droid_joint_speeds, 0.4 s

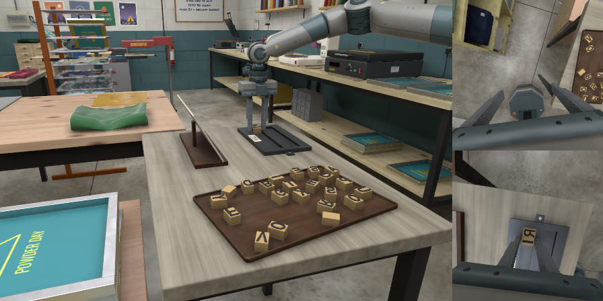R joints 46 106 -75 70 -69 68 -104, 249 -882 27, 0 0 -100, -92 40 0, 41. L joints 101 3 -82 85 -80 99 -97, 565 -98 219, 0 0 -100, 0 -100 0, 128. Torso joints 683. Base. Camera 1047 -86 361, -59 -72 -35, -77 64 -1

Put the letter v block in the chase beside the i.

[-0.01, 0.03, 0.09, 0.02, -0.03, 0.08, 0.02, 0.68, 0.00, 0.00, 0.00, 0.00, 0.00, 0.00, 0.00, 0.00, 0.000, 0.000, 0.000, 0.000]
